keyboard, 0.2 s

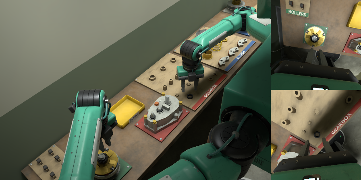R 167 816 883, 0 100 -1, 100 0 7, 46. L -176 705 512, 0 100 1, 66 0 75, 19. Base. Camera 880, -7 67 74, 99 10 0

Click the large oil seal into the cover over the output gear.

R> d4 f18 w3 q2
